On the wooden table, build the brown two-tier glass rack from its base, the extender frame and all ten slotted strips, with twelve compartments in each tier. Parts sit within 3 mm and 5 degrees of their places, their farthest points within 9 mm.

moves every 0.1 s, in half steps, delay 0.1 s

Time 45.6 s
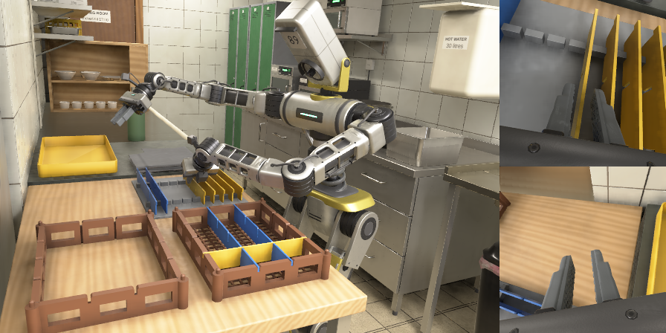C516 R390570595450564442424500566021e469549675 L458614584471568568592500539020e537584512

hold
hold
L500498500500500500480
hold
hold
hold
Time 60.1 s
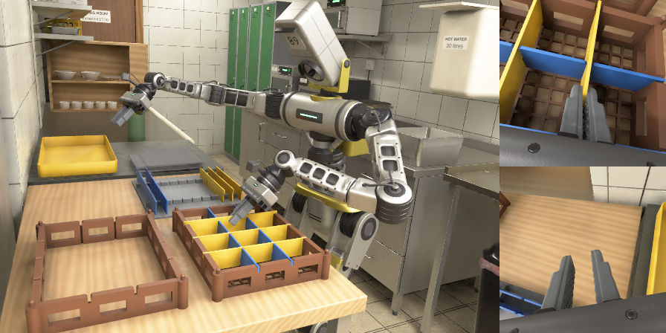C516 R390570595450564442424500566021e469550675 L493614500434569471460500592003e589584476

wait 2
L500502500
hold
R501500498500500500514 L500502500500500500531
R508504482
R516510459500502500500 L500496500
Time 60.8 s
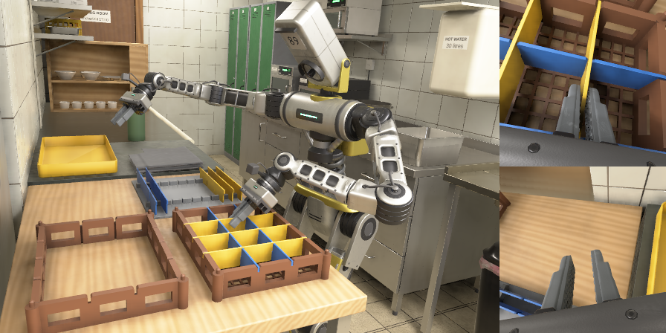C516 R390570595450564442424500566025e469550675 L493615500434569471460500592023e589585477

R525518436502506500500 L500476498
R533520417500510500500e478496464 L497454495
R536522406500514500500e476494456 L486442469
R537522404500514500500 L474440440
R537524404500516500500 L464456414500500502500
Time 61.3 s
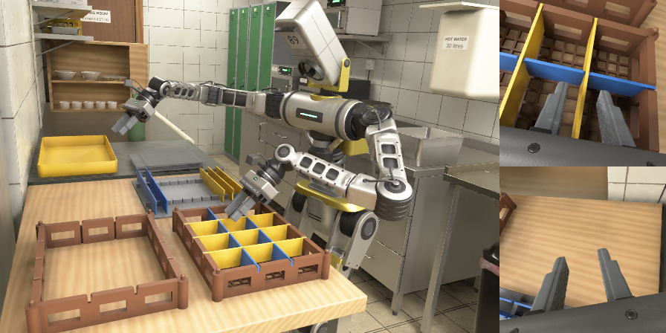C516 R397574577446564446429500570035e464549667 L492607498434569471460500592034e588581475

R539524403500516500500 L458474401499500504500
R539524403500516500500 L457490397
R538524406500516500500 L455496396497500503500e490482494
R538526406500516500500e482502406 L455498396
R538524406498516500500e487500400 L455498396499500504500
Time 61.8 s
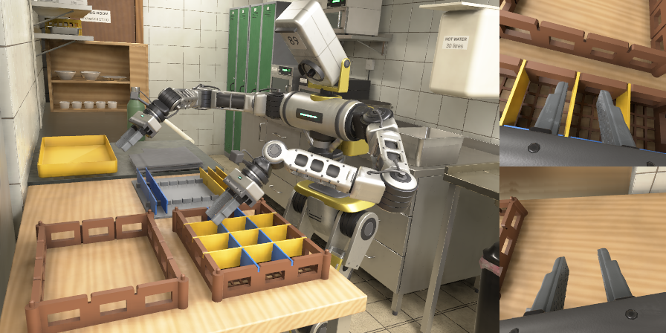C516 R407581551439564454440500580035e457551646 L481600473433568471460500592034e587575473

R539522403498516500500 L455500396499500504500
R538524406500516500500 L455502396497500505500
R538526406500514500500 L455502398
R538530408500514500500 L456504400499500502500
R537534412500514500500 L457506406499500502500
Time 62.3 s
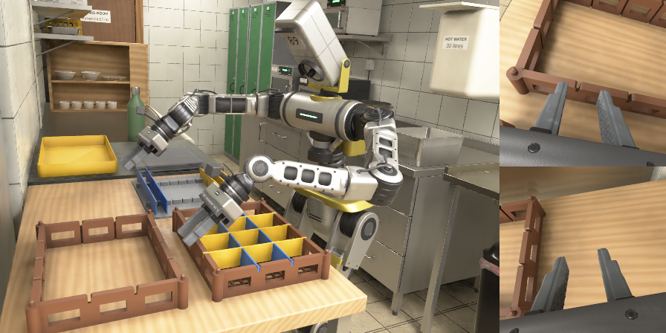C516 R417587525433564463452500588035e456553618 L469600445430565470460499592034e577572474

R534536417500512500500 L462510415
R532544424500508500500 L472512437498500500500
R528550433 L482514461
R519546454 L491512482
R509534479
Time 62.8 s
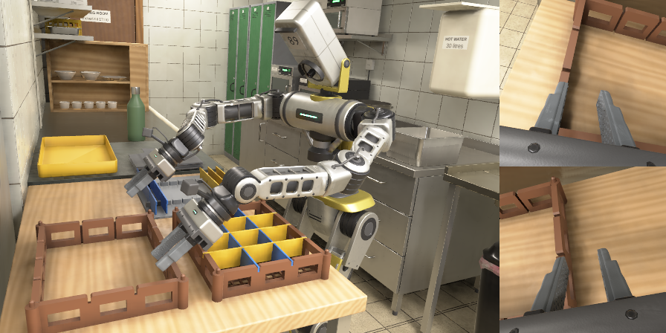C516 R425598504430564470460500592035e466559592 L460603425430564470460499592034e560568480

R503520495
hold
hold
hold
hold
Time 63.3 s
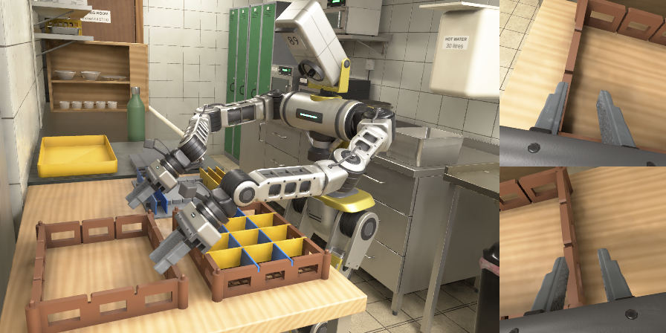C516 R427603501430564470460500592035e469561589 L460603425430564470460500592034e559568481

B507500500
B522500500
B537500500
B546500500
B545500500
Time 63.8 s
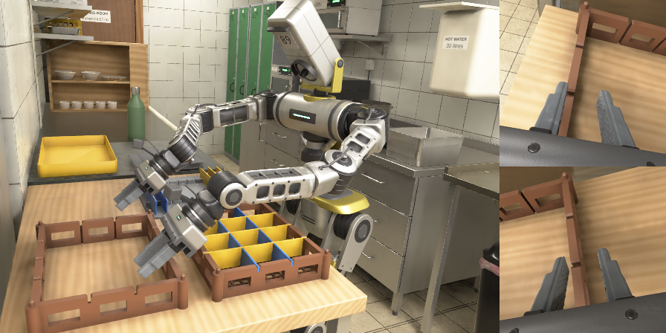C516 R418603494430564469460500592035e462561585 L451603418430564470460500592034e552568476

B535500500
B518500500
R502496501
hold
hold
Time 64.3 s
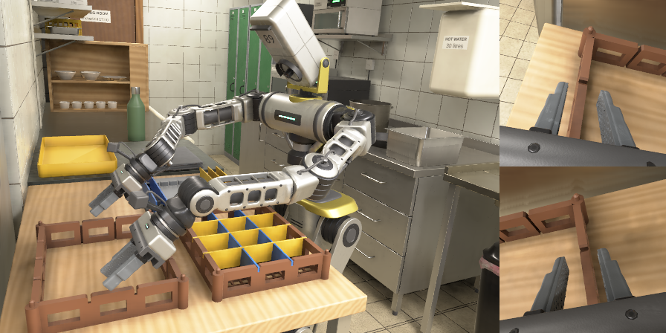C516 R408603487430564470460500592035e450561575 L441603411430564470460500592034e540568467

hold
hold
hold
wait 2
R500514500 L500514500
R502528501 L500528500
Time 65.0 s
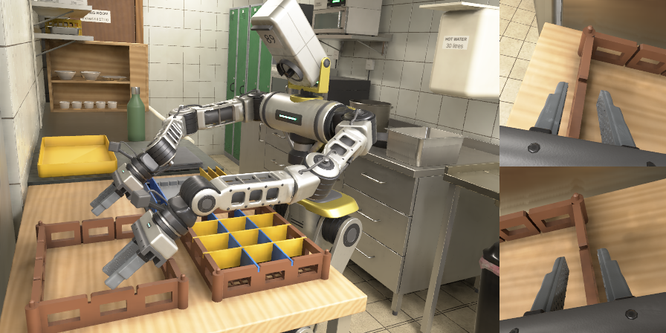C516 R408603487430564469460500592035e451561576 L442603411430564470460500592034e541568467

R502538501 L500538502
R502538500 L499536502
R500534500 L500532500
R500526500 L500528500
R500516500
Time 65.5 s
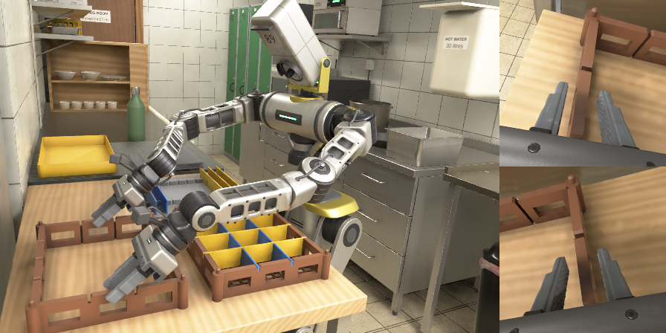C516 R408612487430564470460500592035e452565575 L442612411430564470460500592034e539571469

L500504500
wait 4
R502500500
hold
hold
hold
R500500500500500500466 L500500500500500500466
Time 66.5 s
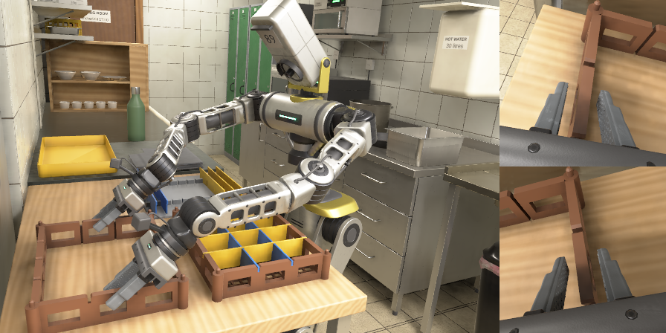C516 R409614487430564470460500592035e452566575 L442614411430564470460500592034e539571469

hold
hold
hold
R500490500 L500490500
R500474500 L500474500
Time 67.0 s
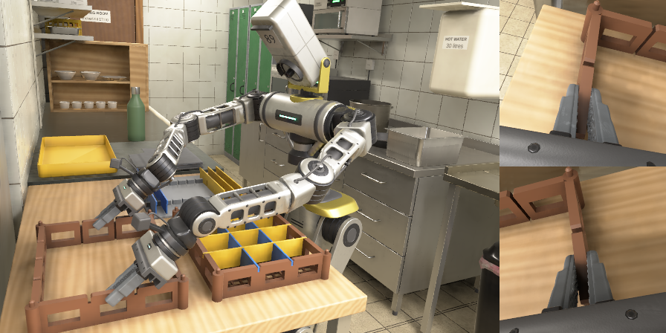C516 R409614487430564470460500592012e452566575 L442614411430564470460500592012e539571469

R500446500 L500446500
R500422502 L500420500
R509410504 L507410504
R525414508 L523414509
R550438516 L549438514
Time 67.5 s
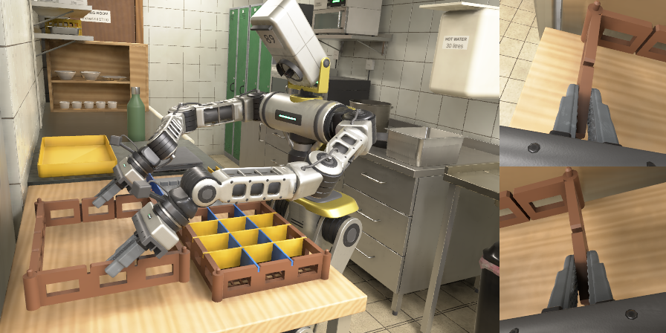C516 R410597488430565470460500592012e450559576 L443597412430565470460500592012e542566466

R574470524 L574470524
R590492531 L593496532
R595500532 L597502533
R595502532 L595502533
R595502532e501496498 L595502533
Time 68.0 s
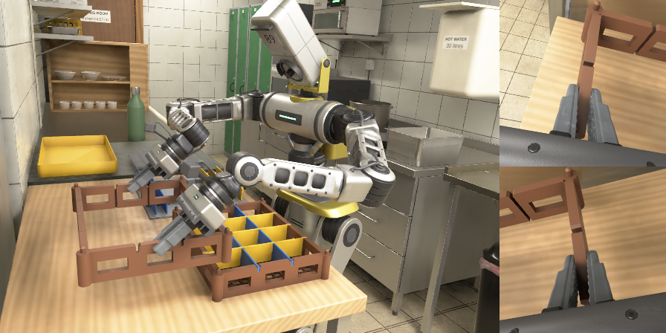C516 R431591495429564470460500592012e447556580 L464591418430564469460500592012e568567457

R595500532e505472488 L595502533
R595500532e510450481 L595502533e558498502
R595502532e516440475 L593502532e599478514
R590500531e524440471 L592502530
R577500526e524456473 L579502527
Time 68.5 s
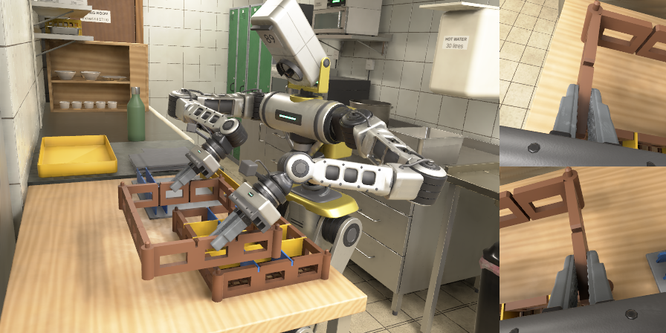C516 R456592503429564470461500592012e450548576 L489592427430564470460500592012e595565458

R554500519e520466480 L554502519
R530500511e514474488 L530500511
Re507488494
hold
hold
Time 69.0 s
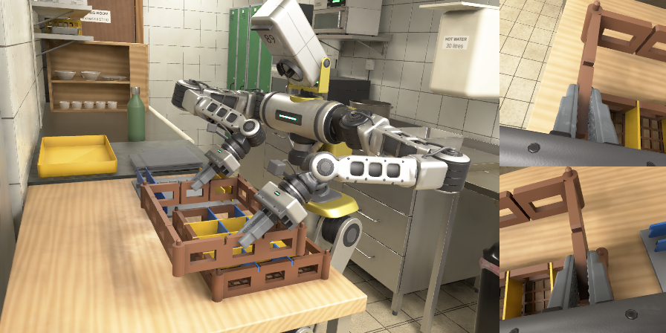C516 R467592506430564470460500592012e454540571 L499592430430564470460500592012e609559461

hold
R502498500 B495500500
B483500500
B467500500
B456500500
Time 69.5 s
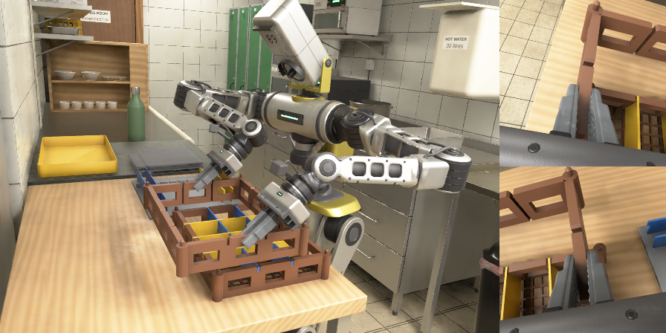C516 R470592509430565470460500592012e456540573 L502593432430565470460499592012e611559463

B454500500
L502498501 B462500500
B477500500
hold
hold
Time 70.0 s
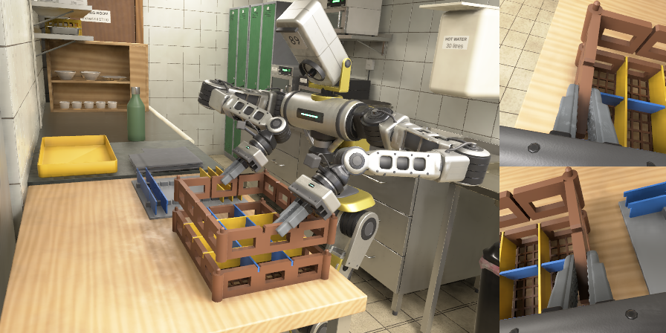C516 R486592521430564470460500592012e472540585 L519592445430564470460500592012e627559475

hold
hold
hold
hold
hold
R500506502 L500504500
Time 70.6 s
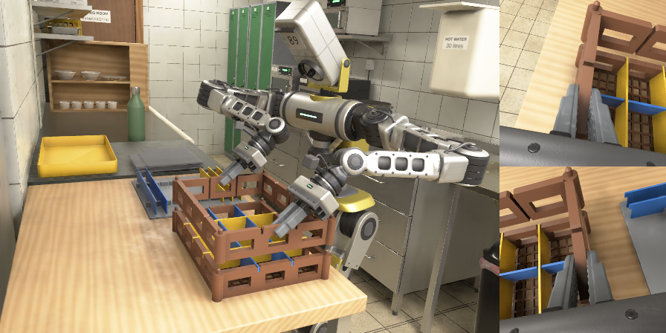C516 R485592520430564470460500592012e472540585 L518592444430564470460500592012e627559475

R499514502 L498512500
R498518500 L498516500
R500516500 L500514500
R502514501 L500514502
R500512502 L500512502
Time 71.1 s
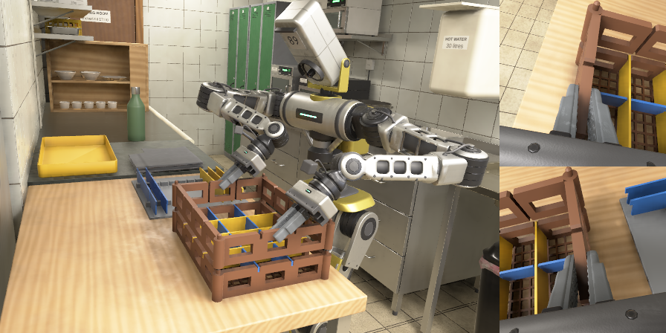C516 R484595520430564470460500592012e472542585 L517595444430564470460500592012e627560475

R500512500 L500512500
R500512500 L500514500
R500516500 L500516500
R500514500 L500514500
L500510500
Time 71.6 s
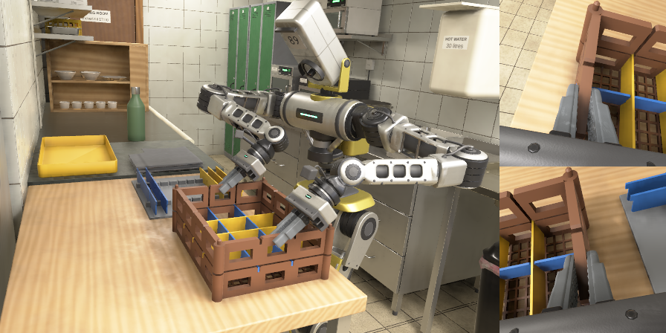C516 R484598520429564469460500592012e472544584 L517598444430564469460500592012e627560475

hold
hold
R500500500500500500500 L500500500
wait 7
R500500500500500500510 L500500500500500500510
R500500500500500500508 L500500500500500500508
hold
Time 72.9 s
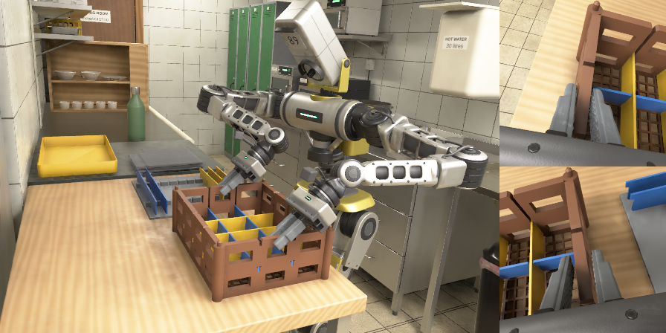C516 R484599520429564469460500592022e472544584 L517599444429564470460500592022e627560475

hold
R500496500 L500496500
R500478500 L500478500
R495460503500498498500 L501454496
R476448519500490498500 L504428484
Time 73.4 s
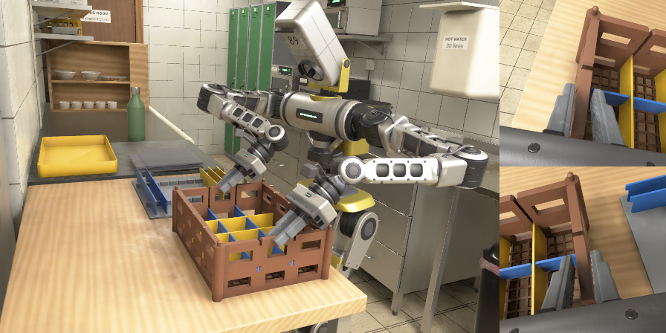C516 R484596520430564469460500592020e472543584 L517596444429564470460500592020e627560475

R457448532500482500500 L510412466500498500500
R449464536500472500500 L517414444
R453480533500464500500 L522428426500498500500
R455492532500462500500 L524446415500496500500
R455496534498462500500 L522458418
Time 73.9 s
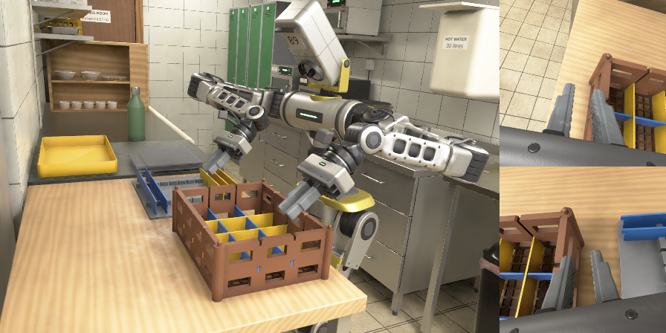C516 R473586528439564454440500580020e462536604 L521575430430564469459500591020e625557474

R455498534498462500500e477500619 L519472435
R458498536500462500500 L512484458
R459498535500462500500 L507494480
R458500536498462500500
R458502536498462500500
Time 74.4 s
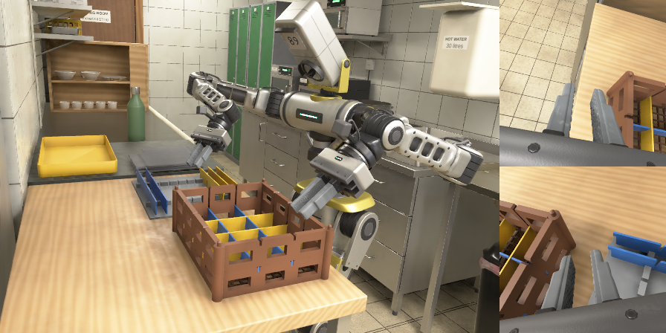C516 R462586538459564435416501554020e456537636 L525570418430564468458500591020e621557472

R458502536500462500500
R458500536500460500500e523498575
R459500535500462500500e523494564
R461500535499464502500e519502551
R463502532499466502500e514514538
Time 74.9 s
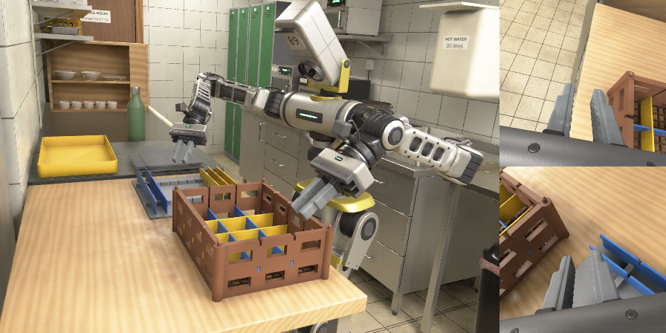C516 R451586548484563424403501522020e462539659 L525570418430564468458500591020e621557472

R465504532498466500500e509528529
R465506534500464500500e505534519
R464510536500464502500
R464514536499462502500
R464520536498460500500
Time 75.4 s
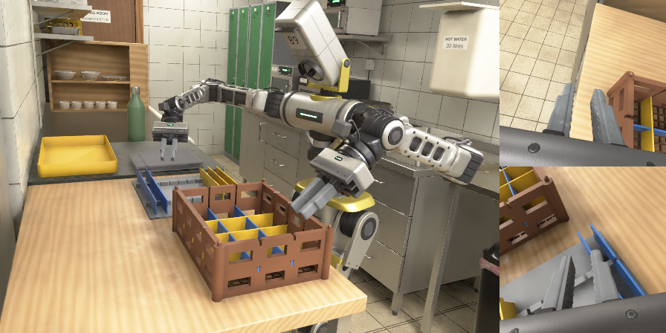C516 R441588557507563422400500491020e464545666 L525570418430564468458500591020e621557472

R464526536498460500500
R466538536498464500500
R467556533498474500500
R475560525500484500500
R486550512
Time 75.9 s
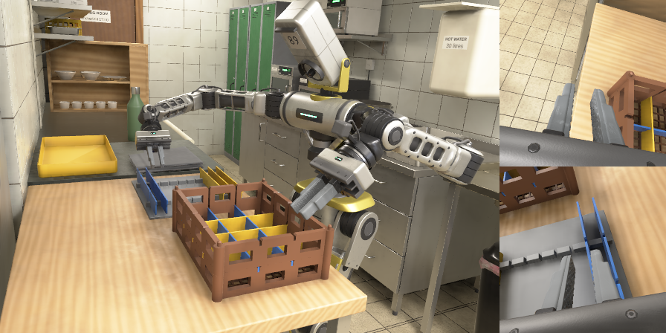C516 R431598567530561427407501462020e461552661 L525570418430564468458500591020e621557472

R495530503500498502500
hold
R500502500
hold
hold
R500520500
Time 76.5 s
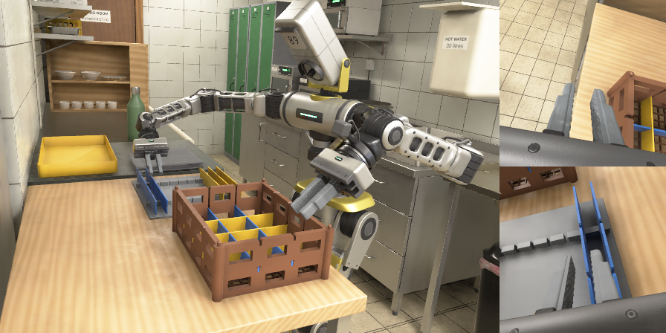C516 R430604567531562428408500460020e461555659 L525570418430564468458500591020e621557472

R500540500
R500550500
R500546500
R500528500
hold
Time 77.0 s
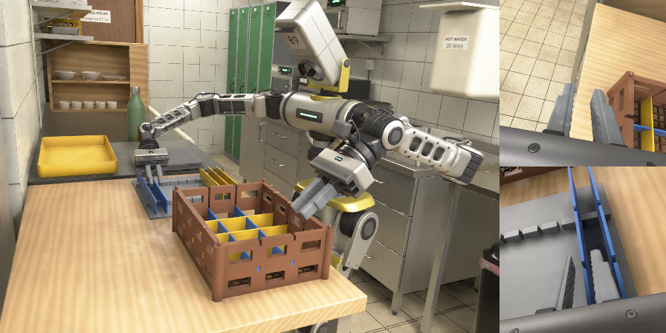C516 R430614568532562428408500460020e460558658 L525570418430564468458500591020e621557472

hold
R500500500
R500500500500500500480
hold
hold
hold
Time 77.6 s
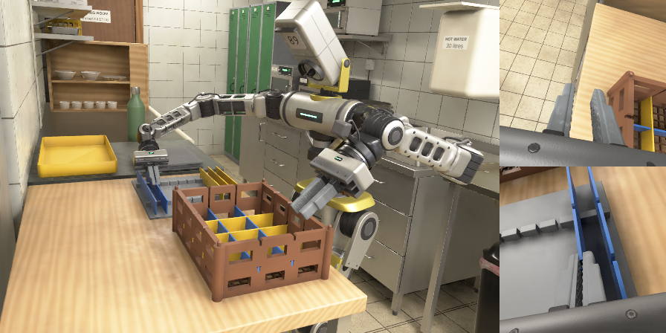C516 R430614567531562428408500460004e460559657 L525570418430564468458500591020e621557472

R500498500
R500482500
R500460500e502478510
R500432500e503468514
R503412497e503464514
R510400491
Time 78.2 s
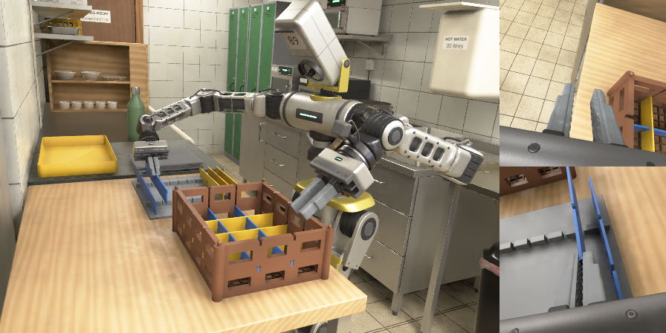C516 R430604567531562428408500461004e461555659 L525570418430564468458500591020e621557472

R520398480
R536408464
R551426450
R566456436
R574480427
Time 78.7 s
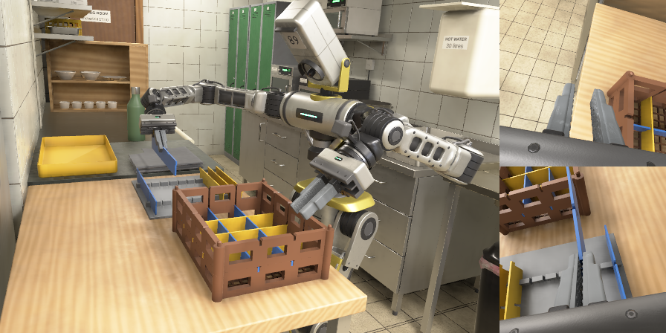C516 R439580559531562428408500460004e461547660 L525570418430564468458500591020e621557472

R577494422e489484464
R577498422e490478459
R580500424
R580500424
R578498424
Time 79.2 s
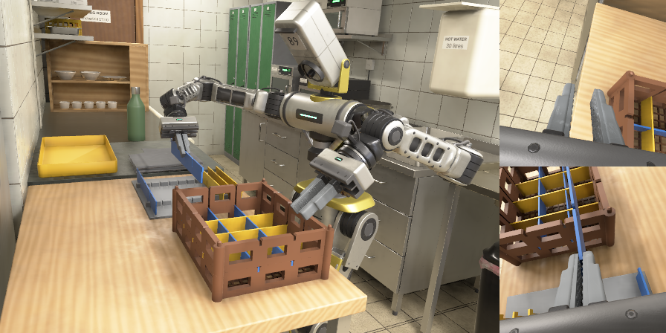C516 R460579538531562428408500460004e458542650 L525570418430564468458500591020e621558472

R578500424
R578500424
R577498422e504464418
R578500424
R578500424 L500500500
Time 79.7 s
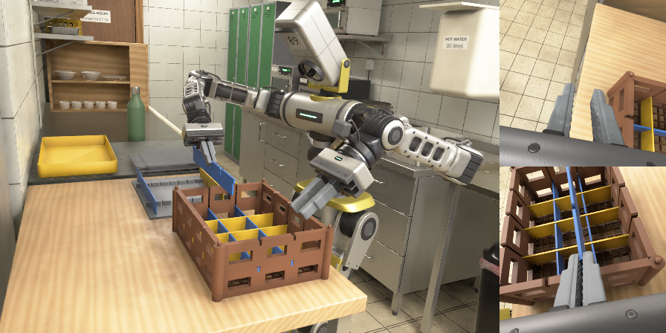C516 R481579517531562428408500460004e457536630 L525570418430564468458500591020e621557472

R578500424
R577498422
R577500422
R576502425
R569508433
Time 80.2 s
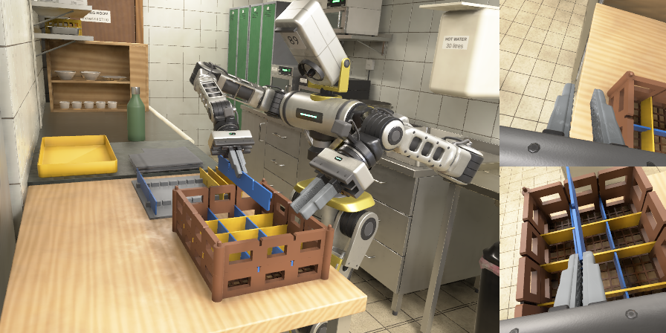C516 R502579496532562428408500460004e464527605 L525570418430564468458500591020e621557472

R560514443
R538518461
R518518481
R505512495
hold
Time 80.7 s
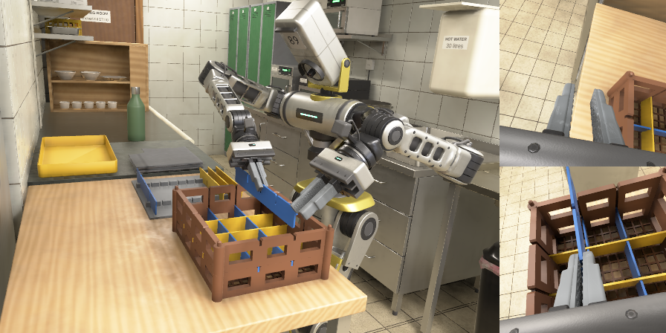C516 R513583485531562428408500460004e473525589 L525570418430564468458500591020e621557472

hold
R500508500
R500518500
R500530500
R500540502
R500544500
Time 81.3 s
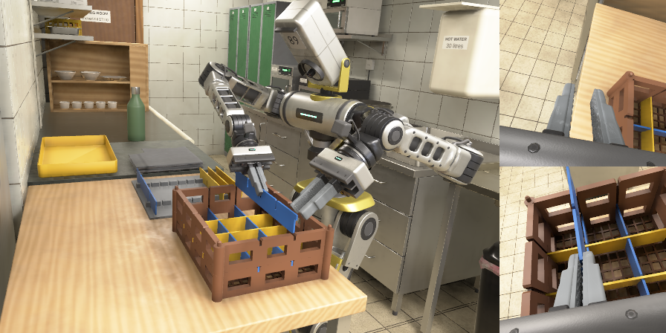C516 R513587485531562428408500460004e474527588 L525570418430564468458500591020e621557472

R498544500
R498538500
R500528500
R500514500
R500504500
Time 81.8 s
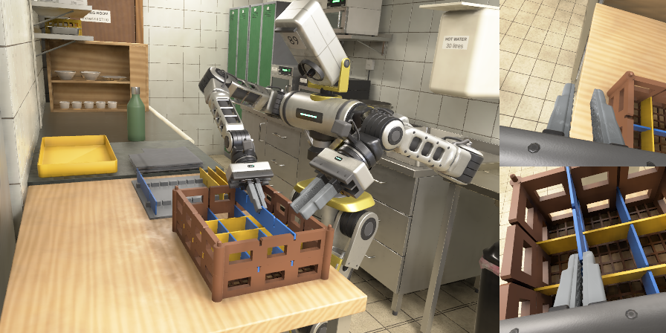C516 R513598485531562428408500460004e474531585 L525570418430564468458500591020e621557472

R500502502502500500500
hold
hold
R500502500500500500517
hold
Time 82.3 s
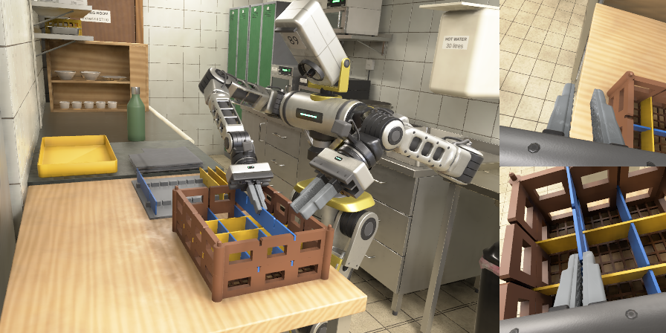C516 R513598485532561428408500460004e474531585 L525570418430564468458500591020e621557472

hold
hold
R500496500
R500478500
R495456503
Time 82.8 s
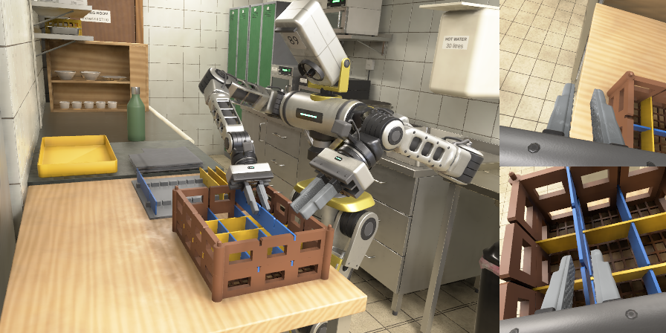C516 R513598485532562428408501460021e474531585 L525570418430564468458500591020e621557472

R474444521e479478538
R453444543
R432458559
R420478568
R416492573
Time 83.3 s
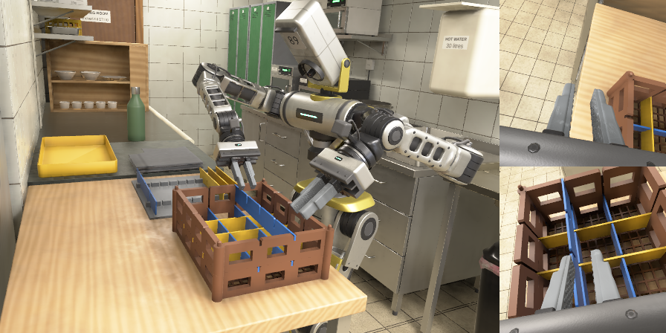C516 R502585495531561427408500461021e467528598 L525570418430564468458500591020e621557472

R416498573
R416502573
R416502573
R416500573
R417500573
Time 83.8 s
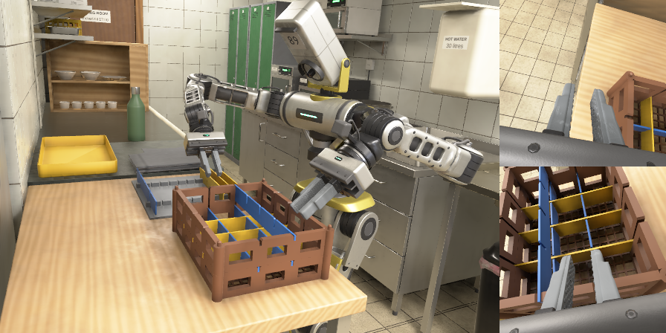C516 R479584515531561427408500460021e457538623 L525570418430564468458500591020e621557472

R415500571e498522573
R415500571
R416500573
R416502573
R415502571
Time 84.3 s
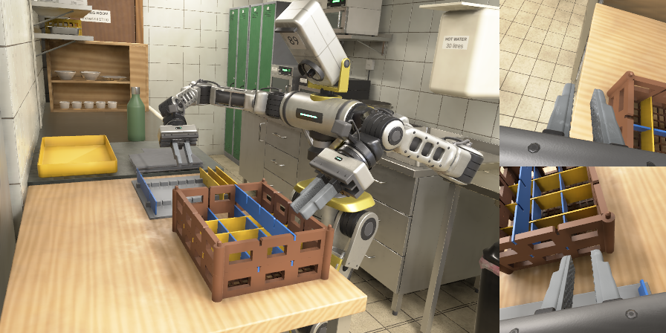C516 R456584535532561428408500460021e456545643 L525570418430564468458500591020e621557472

R415504571
R417510573
R417516573e505510521
R420530568e503512514
R427546562500500502500e501516504
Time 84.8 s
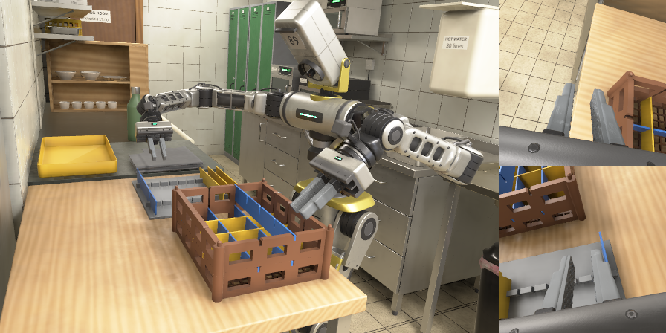C516 R434587555532561427408500460021e458550653 L525570418430564468458500591020e621557472

R442564548
R461572533
R480558518
R491538506
R500518500
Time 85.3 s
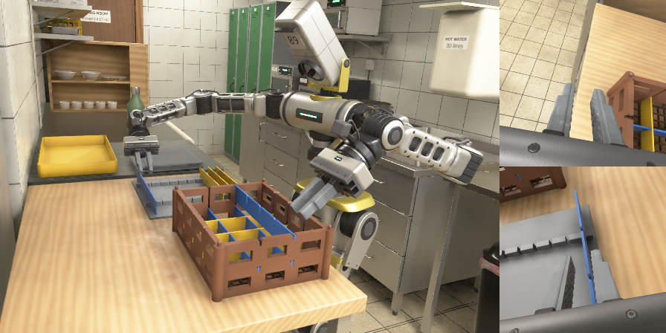C516 R423602565531561428408500460021e458556652 L525570418430564468458500591020e621557472

hold
R500500500
hold
R500502500
R500520500
R500540500
R500550498
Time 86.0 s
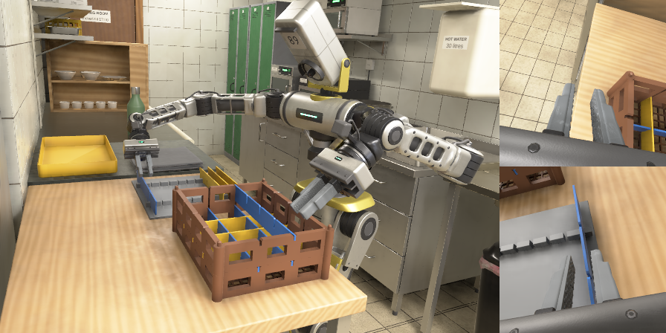C516 R423605564531562428408500460021e458557652 L525570418430564468458500591020e621557472

R500546500
R500528500
hold
hold
hold
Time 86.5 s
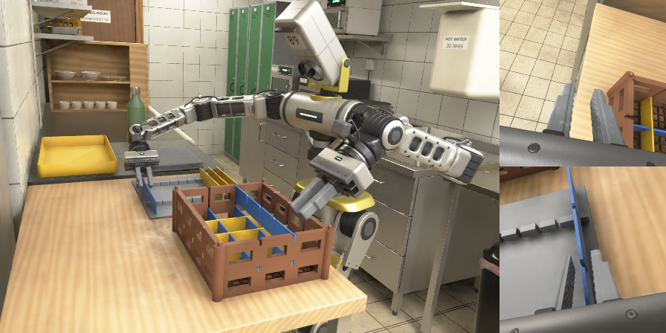C516 R423614564531562428408500460021e458561650 L525570418430564468458500591020e621557472

R500500500500500500480
hold
hold
hold
R500490500
R500472500
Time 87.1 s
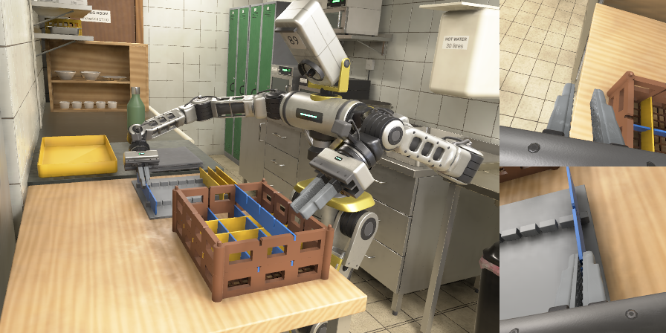C516 R423614564531562428408500460004e458561650 L525570418430564468458500591020e621557472

R500448500
R501424498
R507408494e499458511
R511398487
R524402473
